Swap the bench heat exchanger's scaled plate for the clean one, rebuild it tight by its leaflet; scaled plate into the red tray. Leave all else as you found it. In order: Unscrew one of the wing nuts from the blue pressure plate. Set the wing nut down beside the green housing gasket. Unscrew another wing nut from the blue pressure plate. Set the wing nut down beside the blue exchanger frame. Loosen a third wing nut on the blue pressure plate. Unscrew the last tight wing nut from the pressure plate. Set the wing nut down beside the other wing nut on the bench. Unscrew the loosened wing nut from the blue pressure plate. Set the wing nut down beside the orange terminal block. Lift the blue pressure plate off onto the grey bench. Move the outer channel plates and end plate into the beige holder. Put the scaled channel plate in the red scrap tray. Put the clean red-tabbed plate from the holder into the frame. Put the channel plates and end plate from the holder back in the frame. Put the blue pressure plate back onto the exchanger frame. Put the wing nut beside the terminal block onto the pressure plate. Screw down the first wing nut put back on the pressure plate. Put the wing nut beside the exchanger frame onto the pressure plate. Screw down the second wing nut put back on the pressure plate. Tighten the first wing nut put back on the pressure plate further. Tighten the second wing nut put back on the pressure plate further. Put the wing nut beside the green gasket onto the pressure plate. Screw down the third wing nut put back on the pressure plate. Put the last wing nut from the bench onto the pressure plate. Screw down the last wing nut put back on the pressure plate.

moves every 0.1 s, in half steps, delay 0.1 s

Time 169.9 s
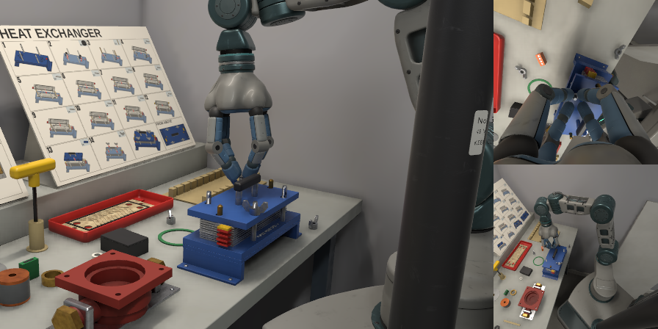C515 R503565479510598485560482422016t500482658i517500657m500517658r483500657e557486454

hold
hold
R499502498504542495500m500502501
R499502498507584490500
R499502498509604486500m500503501
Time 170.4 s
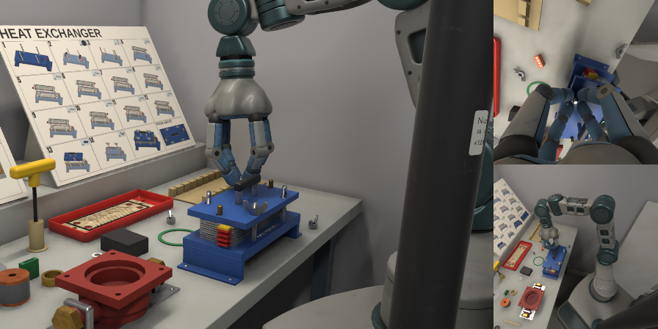C515 R503567479510598486551483415014t500482658i517500658m500516657r482500658e557486454

R500500500511606485500
R500502500510606483500m500500499
R500500500510606483500
R500500500510606483500m500499500
